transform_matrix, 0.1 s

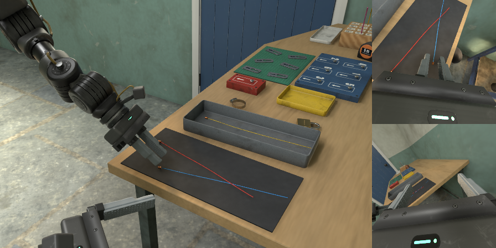R 390 -411 161, 98 15 -9, 13 -97 -19, 110. L 458 -75 36, 60 -44 -67, -60 -80 -1, 22. Camera 330 -739 556, 24 81 -54, 96 -29 -1
right matrix: 0.119 0.132 0.984 0.390 -0.175 -0.973 0.152 -0.411 0.977 -0.190 -0.093 0.161; gripper: 0.110
left matrix: 0.536 -0.597 0.597 0.458 -0.404 -0.802 -0.440 -0.075 0.741 -0.006 -0.671 0.036; gripper: 0.022

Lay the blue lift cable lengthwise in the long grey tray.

right matrix: 0.119 0.132 0.984 0.390 -0.174 -0.973 0.152 -0.411 0.977 -0.190 -0.093 0.161
left matrix: 0.535 -0.597 0.598 0.457 -0.403 -0.802 -0.440 -0.077 0.742 -0.005 -0.670 0.031
